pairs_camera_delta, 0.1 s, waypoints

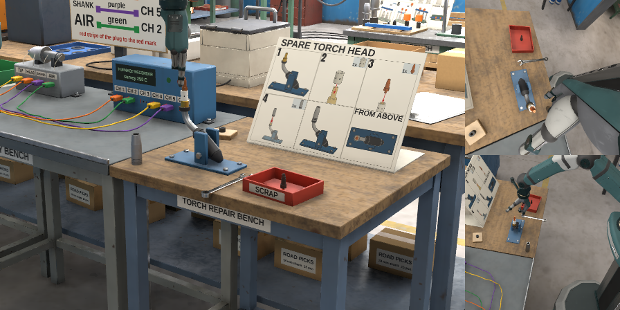R -119 -217 1817, 3 58 81, -5 81 -58, 70, tips 15 -11 123, 16 105 124, 6 43 78. Base. Camera 582, 1 -95 -30

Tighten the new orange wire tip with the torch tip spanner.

position x=+0 y=+0 z=+0 rotation rx=+0.1 ry=-0.9 rz=-0.5 grip=-4 thumb thumb_x=+0 thumb_y=+8 thumb_z=+0 index index_x=-1 index_y=-5 index_z=+0 middle middle_x=+0 middle_y=+0 middle_z=-3 | base forward=+0 left=+0 turn_left=+0.0
